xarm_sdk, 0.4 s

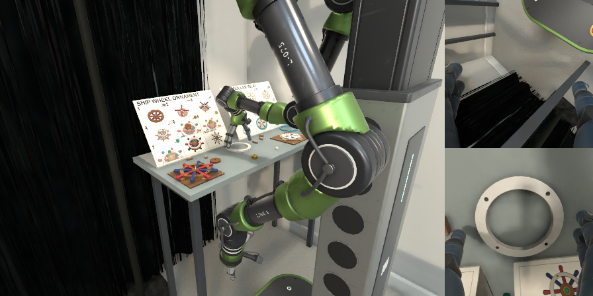R 531 -217 835, 0 0 -100, 5 100 0, 126, tips 0 -75 146, 12 74 147, -12 74 147. L 177 138 618, 34 -60 -72, -17 71 -68, 126, tips 0 75 145, 12 -74 147, -12 -74 147. Base. Camera -269 586 1225, 71 -62 -35, -67 -74 -4
right.set_servo_cartesian([530.9, -217.4, 834.7, 179.8, 0.2, 177.2])
right.set_gripper_position(850)
right.move_thumb(0.0, -75.3, 145.5)
right.move_index(11.5, 74.1, 146.7)
right.move_middle(-11.5, 74.3, 147.0)
left.set_servo_cartesian([177.0, 137.6, 618.0, -136.7, 7.9, -158.8])
left.set_gripper_position(850)
left.move_thumb(0.0, 75.2, 145.4)
left.move_index(11.5, -74.1, 146.5)
left.move_middle(-11.5, -74.1, 146.5)
base.move(0.0, 0.0, 0.0)

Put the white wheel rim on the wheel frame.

right.set_servo_cartesian([530.2, -216.5, 812.5, 179.8, 0.3, 177.2])
right.move_thumb(0.0, -74.5, 145.7)
right.move_index(11.5, 74.0, 146.8)
right.move_middle(-11.5, 74.2, 147.0)
base.move(0.1, 0.0, 0.0)
